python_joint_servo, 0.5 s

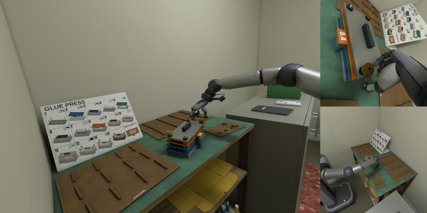R joints 115 40 54 67 -38 -53 -48, 613 -173 90, -1 0 -100, 57 82 -1, 18, tips 14 18 90, 14 61 91, 5 36 62, -8 34 56. Torso joints 628. Base. Camera 155 427 366, 77 -59 -24, -62 -78 -10
arm.servo_j([2.013, 0.706, 0.935, 1.165, -0.661, -0.931, -0.839])
arm.gripper.move(0.018)
arm.move_thumb(0.014, 0.018, 0.090)
arm.move_index(0.014, 0.061, 0.091)
arm.move_middle(0.005, 0.036, 0.062)
arm.move_ring(-0.008, 0.034, 0.056)
torso.move(0.628)
base.move(0.000, 0.000, 0.000)

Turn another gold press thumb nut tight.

arm.servo_j([2.025, 0.763, 0.943, 1.221, -0.697, -0.929, -0.830])
arm.move_thumb(0.013, 0.018, 0.090)
arm.move_index(0.014, 0.061, 0.092)
